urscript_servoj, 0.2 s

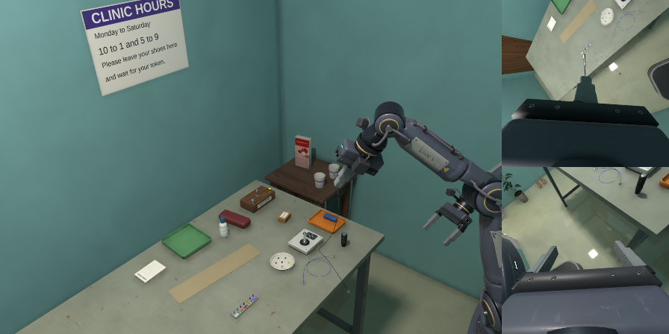R joints -10 27 -15 123 67 38 57, 419 -65 953, 22 72 -65, 89 -42 -16, 110. L joints -37 26 -92 35 22 98 103, 469 433 1380, 42 24 -87, -54 -71 -46, 0. Torso joints 519. Base. Camera -157 1170 1994, 70 -50 -50, -61 -79 -7
servoj([-0.1781, 0.4648, -0.2648, 2.1519, 1.1671, 0.6640, 0.9930]) # right
rq_move(0) # right
servoj([-0.6393, 0.4536, -1.6030, 0.6178, 0.3810, 1.7149, 1.7966]) # left
rq_move(255) # left
set_torso([0.519])
set_base([0.000, 0.000, 0.0000])

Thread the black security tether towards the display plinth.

sync()
